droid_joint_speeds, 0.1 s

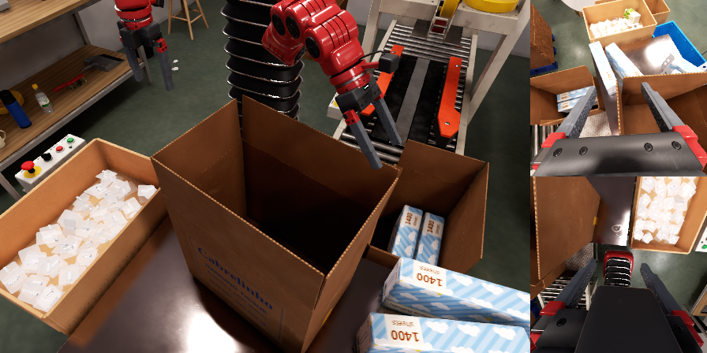R joints 30 37 -33 5 23 -39 46, 592 45 1288, 0 0 -100, 0 -100 0, 80. L joints 60 20 -31 18 -68 -34 -152, 591 593 1285, 19 65 -74, 97 -22 6, 80. Torso joints 886. Camera 1112 584 1731, -60 -28 -75, -43 90 0

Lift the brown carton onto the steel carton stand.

[-0.06, 0.02, -0.09, 0.00, -0.17, 0.09, 0.33, 0.04, -0.01, 0.00, 0.00, 0.00, -0.01, 0.00, 0.01, 0.00, 0.000]
